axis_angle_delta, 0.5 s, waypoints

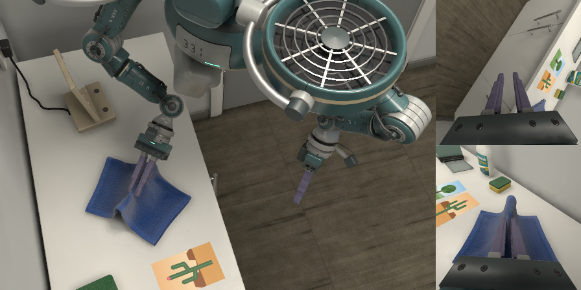R 319 -88 78, 86 2 -52, 3 -100 0, 9. L 128 274 68, 54 0 -84, 84 0 54, 20. Camera 805 382 1439, -45 -22 -87, -48 88 2

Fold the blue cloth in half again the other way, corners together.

right position: -0.9 1.6 10.2; rotation: 0.00 -1.00 -0.01 10.2; gripper: 0.4
left position: 0.0 0.0 0.0
